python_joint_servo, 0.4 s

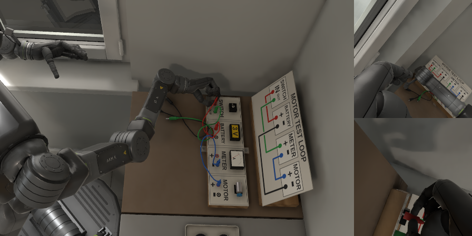R joints 49 -2 -45 43 -43 -70 17, 661 -210 45, 16 -91 -39, 99 16 2, 0, tips 16 36 106, 18 55 109, 6 45 62, -10 43 56, -22 42 51. L joints -30 36 12 131 106 -36 15, 309 167 190, 7 -99 -15, -100 -7 -6, 96, tips 15 12 123, 21 -106 124, 4 -106 125, -13 -107 122, -28 -104 102. Torso joints 320. Base. Camera -4 -612 1202, 38 34 -86, 73 -68 6
right.servo_j([0.850, -0.031, -0.778, 0.747, -0.757, -1.220, 0.295])
right.gripper.move(0.000)
right.move_thumb(0.016, 0.036, 0.106)
right.move_index(0.018, 0.055, 0.109)
right.move_middle(0.006, 0.045, 0.062)
right.move_ring(-0.010, 0.043, 0.056)
right.move_little(-0.022, 0.042, 0.051)
left.servo_j([-0.519, 0.635, 0.213, 2.292, 1.857, -0.625, 0.258])
left.gripper.move(0.096)
left.move_thumb(0.015, 0.012, 0.123)
left.move_index(0.021, -0.106, 0.124)
left.move_middle(0.004, -0.106, 0.125)
left.move_ring(-0.013, -0.107, 0.122)
left.move_little(-0.028, -0.104, 0.102)
torso.move(0.320)
base.move(0.000, 0.000, 0.000)

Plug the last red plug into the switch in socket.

right.servo_j([0.862, -0.021, -0.855, 0.709, -0.701, -1.221, 0.348])
right.move_thumb(0.021, 0.059, 0.091)
right.move_index(0.023, 0.034, 0.091)
right.move_middle(0.006, 0.046, 0.063)
right.move_ring(-0.010, 0.044, 0.056)
right.move_little(-0.021, 0.042, 0.051)
left.servo_j([-0.517, 0.639, 0.212, 2.295, 1.854, -0.621, 0.265])
torso.move(0.319)
